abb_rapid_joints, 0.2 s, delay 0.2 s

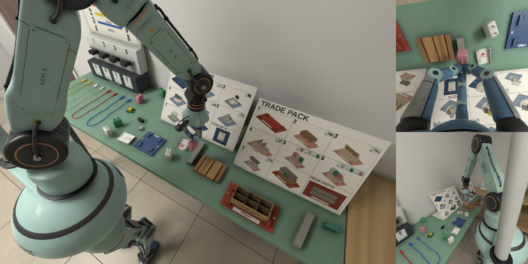R joints 35 22 117 3 39 -91, 345 -242 986, -3 2 -100, 59 81 0, 0, tips 0 -8 147, 7 4 147, -7 4 146. Torso joints 322. Base. Camera -69 -494 1537, 59 34 -73, 52 -86 2
MoveAbsJ [35.0,22.5,117.4,3.3,39.0,-91.2], vmax, fine, tool0;
g_MoveTo 0.0;
Set_thumb [0.0,-8.4,146.6];
Set_index [6.8,3.9,146.8];
Set_middle [-6.8,3.9,146.4];
Set_torso [321.9];
Set_base [0.0,0.0,0.0];

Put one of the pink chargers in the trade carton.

MoveAbsJ [45.8,28.1,107.9,3.5,43.8,-72.6], vmax, fine, tool0;
Set_thumb [0.0,-4.9,144.8];
Set_index [1.3,1.1,144.0];
Set_middle [-2.1,1.1,143.7];
Set_base [-0.2,0.1,0.0];
